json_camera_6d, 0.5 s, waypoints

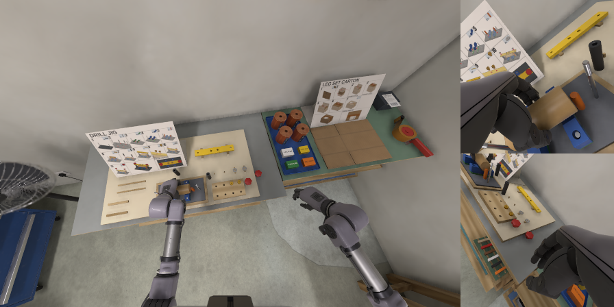R 320 221 712, 0 41 91, -57 -75 34, 22, tips 15 29 124, 22 66 126, 5 65 125, -11 40 66, -27 38 60. L -278 197 827, 0 41 91, 17 90 -41, 44, tips 16 -17 124, 23 -76 125, 5 -76 125, -12 -43 55, -28 -41 51. Base. Head 0 66. Camera 928, 0 -41 -91
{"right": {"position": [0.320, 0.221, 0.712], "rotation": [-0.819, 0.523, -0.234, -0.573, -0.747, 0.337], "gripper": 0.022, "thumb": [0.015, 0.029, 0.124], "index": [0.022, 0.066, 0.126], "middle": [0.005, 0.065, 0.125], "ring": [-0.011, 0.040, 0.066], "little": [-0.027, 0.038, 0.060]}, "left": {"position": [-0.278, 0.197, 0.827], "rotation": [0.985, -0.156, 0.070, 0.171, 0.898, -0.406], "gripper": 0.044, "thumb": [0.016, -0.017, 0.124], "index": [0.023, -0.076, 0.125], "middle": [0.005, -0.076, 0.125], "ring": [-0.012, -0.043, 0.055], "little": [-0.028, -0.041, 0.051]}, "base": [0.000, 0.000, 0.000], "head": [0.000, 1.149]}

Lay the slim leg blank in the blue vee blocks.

{"right": {"position": [0.319, 0.220, 0.712], "rotation": [-0.819, 0.523, -0.234, -0.573, -0.747, 0.337], "gripper": 0.021, "thumb": [0.015, 0.029, 0.124], "index": [0.023, 0.067, 0.125], "middle": [0.005, 0.065, 0.125], "ring": [-0.011, 0.040, 0.066], "little": [-0.027, 0.037, 0.059]}, "left": {"position": [-0.278, 0.199, 0.833], "rotation": [0.985, -0.157, 0.070, 0.172, 0.898, -0.405], "gripper": 0.051, "thumb": [0.016, -0.012, 0.124], "index": [0.023, -0.081, 0.125], "middle": [0.005, -0.080, 0.125], "ring": [-0.012, -0.042, 0.056], "little": [-0.028, -0.041, 0.051]}, "base": [0.000, 0.000, 0.000], "head": [0.000, 1.149]}
